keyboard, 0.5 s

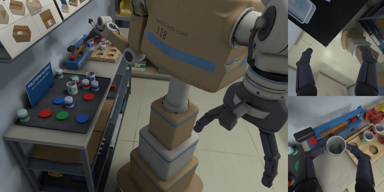R -323 544 1246, -53 71 46, 66 1 75, 45, tips 0 -31 146, 0 31 146. L 183 304 232, 0 100 0, -63 0 78, 126, tips 0 75 146, 0 -74 147. Base. Camera 722, 4 62 79, 100 -6 0

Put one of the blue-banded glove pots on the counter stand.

R> d32 f51 w86 e9 x14 L> w1
